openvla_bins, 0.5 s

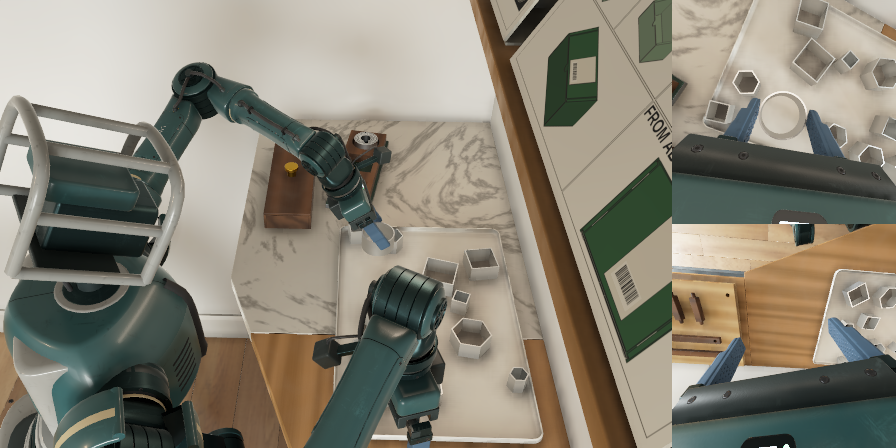R 73 237 861, 0 76 65, -27 -63 73, 110. L 79 12 1331, 49 62 61, 16 63 -76, 61. Base. Camera 986, 0 -76 -65

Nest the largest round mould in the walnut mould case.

128 128 128 128 128 128 255 126 63 195 129 106 109 120 128 128 128
